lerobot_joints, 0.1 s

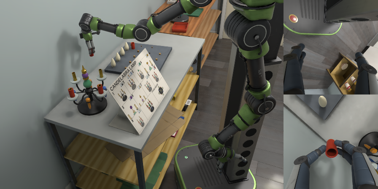R joints 25 49 54 -29 -77 -131, 690 -561 987, 0 2 -100, -27 96 2, 19, tips 0 -19 145, 12 17 146, -12 18 146. L joints 1 -26 71 -1 -109 -1, 20 222 594, -39 0 -92, -92 0 39, 126, tips 0 75 145, 12 -74 147, -12 -74 147. Torso joints 650. Base. Camera 559 1006 1810, -9 -78 -62, -98 17 -7
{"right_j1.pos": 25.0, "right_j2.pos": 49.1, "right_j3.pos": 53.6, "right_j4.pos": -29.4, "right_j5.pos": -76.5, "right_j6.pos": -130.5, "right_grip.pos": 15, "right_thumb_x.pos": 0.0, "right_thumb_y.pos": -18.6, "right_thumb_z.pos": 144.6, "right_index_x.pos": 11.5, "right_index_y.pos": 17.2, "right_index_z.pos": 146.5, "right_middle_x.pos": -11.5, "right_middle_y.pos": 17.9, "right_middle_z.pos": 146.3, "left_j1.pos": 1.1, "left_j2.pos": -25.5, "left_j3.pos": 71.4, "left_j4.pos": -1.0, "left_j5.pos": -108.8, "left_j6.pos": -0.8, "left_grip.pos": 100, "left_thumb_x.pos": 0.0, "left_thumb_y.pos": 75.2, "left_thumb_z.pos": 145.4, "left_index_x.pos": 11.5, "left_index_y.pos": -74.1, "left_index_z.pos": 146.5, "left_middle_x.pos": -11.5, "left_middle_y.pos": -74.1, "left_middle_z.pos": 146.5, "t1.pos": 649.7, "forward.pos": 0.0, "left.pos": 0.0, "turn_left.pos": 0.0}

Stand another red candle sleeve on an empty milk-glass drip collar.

{"right_j1.pos": 19.4, "right_j2.pos": 51.0, "right_j3.pos": 52.5, "right_j4.pos": -28.7, "right_j5.pos": -76.8, "right_j6.pos": -131.7, "right_grip.pos": 3, "right_thumb_x.pos": 0.0, "right_thumb_y.pos": -10.4, "right_thumb_z.pos": 141.7, "right_index_x.pos": 11.5, "right_index_y.pos": 9.6, "right_index_z.pos": 144.2, "right_middle_x.pos": -11.5, "right_middle_y.pos": 11.2, "right_middle_z.pos": 143.7, "left_j1.pos": 1.1, "left_j2.pos": -25.5, "left_j3.pos": 71.3, "left_j4.pos": -1.0, "left_j5.pos": -108.8, "left_j6.pos": -0.8, "left_grip.pos": 100, "left_thumb_x.pos": 0.0, "left_thumb_y.pos": 75.2, "left_thumb_z.pos": 145.4, "left_index_x.pos": 11.5, "left_index_y.pos": -74.1, "left_index_z.pos": 146.5, "left_middle_x.pos": -11.5, "left_middle_y.pos": -74.1, "left_middle_z.pos": 146.5, "t1.pos": 649.7, "forward.pos": 0.1, "left.pos": 0.1, "turn_left.pos": 0.0}
